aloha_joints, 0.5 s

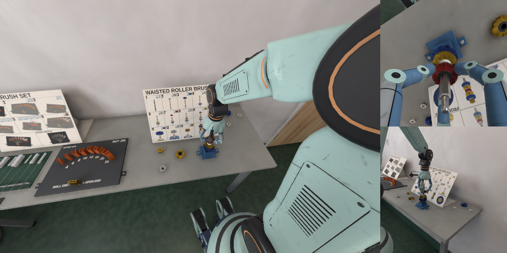R joints 5 0 124 1 47 -27, 337 -31 133, -1 -1 -100, 93 37 -1, 34, tips 0 -23 146, 22 14 146, -23 13 146. Torso joints 189. Base. Camera 50 183 634, 60 -22 -77, -35 -94 0
[0.087, -0.008, 2.158, 0.013, 0.816, -0.473, 0.24, 0.000, -0.023, 0.146, 0.022, 0.014, 0.146, -0.023, 0.013, 0.146, 0.189, 0.000, 0.000, 0.000]

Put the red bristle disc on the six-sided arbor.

[0.086, 0.024, 2.180, 0.014, 0.761, -0.473, 0.14, 0.000, -0.022, 0.146, 0.021, 0.013, 0.146, -0.021, 0.012, 0.146, 0.189, 0.000, 0.000, 0.000]
